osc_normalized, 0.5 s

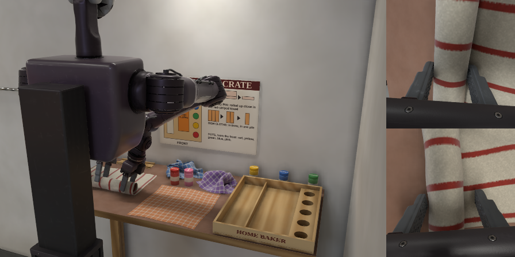R 363 94 31, 0 34 -94, 100 0 0, 63. L 362 221 33, -44 0 -90, 90 0 -44, 44. Base. Camera -828 -661 672, 89 35 -28, 37 -93 0

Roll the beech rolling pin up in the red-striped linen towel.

[0.009, 0.003, 0.002, 0.000, 0.000, 0.000, -0.15, 0.016, -0.001, -0.002, -0.006, 0.147, 0.002, 0.29, 0.000, 0.000, 0.000]
